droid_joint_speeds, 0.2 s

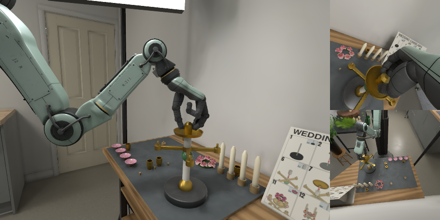R joints 22 21 117 -4 -101 3, 598 -208 1126, -1 -1 -100, 88 -47 -1, 29, tips 18 32 148, 31 81 150, 8 81 150, -13 50 69. Torso joints 783. Base. Camera 211 -643 1277, 55 82 -18, 83 -55 3

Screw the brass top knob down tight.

[0.41, 0.12, -0.19, 1.18, -0.05, -1.35, 0.82, 0.011, 0.025, 0.000, 0.000, -0.019, 0.000, 0.000, -0.021, 0.000, 0.000, -0.007, 0.043, 0.000, 0.000, 0.000, 0.00]
